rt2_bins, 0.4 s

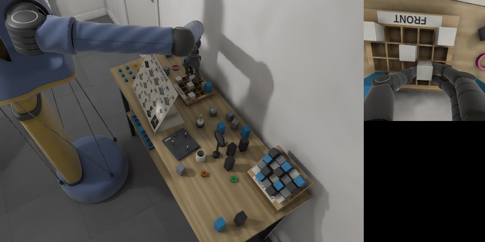R 830 -89 64, 0 1 -100, -11 99 1, 30, tips 0 -27 176, 15 26 178, -15 26 178. Base. Camera 246 -1256 1296, 24 56 -79, 92 -40 0

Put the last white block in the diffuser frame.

0 128 128 121 128 128 128 230 128 128 128 128 128 128 128 128 128 128 128 128
